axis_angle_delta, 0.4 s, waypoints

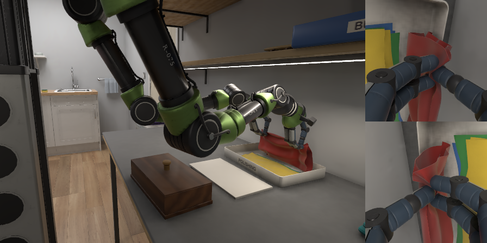R 745 -101 911, 45 -2 -89, -89 3 -45, 0, tips 0 1 142, 12 13 143, -12 11 146. L 743 78 906, 45 -1 -89, 89 -3 45, 0, tips 0 15 143, 12 4 144, -12 4 144. Base. Camera 8 -611 1147, 44 87 -20, 89 -45 1

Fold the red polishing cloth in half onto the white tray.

right position: -3.2 0.2 -2.4; rotation: 0.04 1.00 0.01 1.5; thumb: 0.0 1.7 -1.1; index: 0.0 -1.0 -0.4; middle: 0.0 -1.8 -0.8
left position: -3.3 0.2 -2.5; rotation: 0.05 1.00 -0.01 1.4; thumb: 0.0 -1.7 -0.8; index: 0.0 1.4 -0.7; middle: 0.0 1.3 -0.8
base: 0.0 0.0 0.0
